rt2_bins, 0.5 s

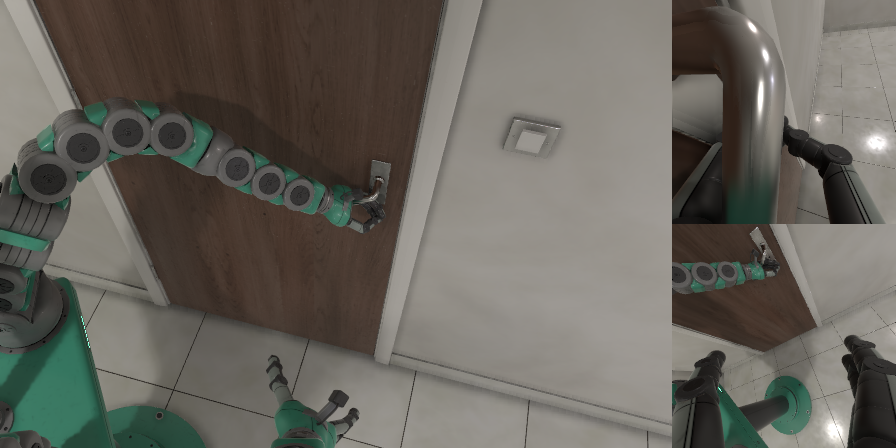R 512 -294 1165, 36 62 -69, 52 -75 -40, 126, tips 0 -75 146, 12 74 147, -12 74 147. L 843 96 924, 77 -24 -59, -44 -86 -23, 0, tips 0 1 143, 12 -3 145, -12 -3 145. Camera 397 -583 2098, 25 50 -83, 91 -42 2

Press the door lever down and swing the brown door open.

0 128 128 128 128 128 128 0 128 128 128 128 128 128 128 128 128 129 126 128 124 124 129 255 128 134 131 128 124 130 128 124 130
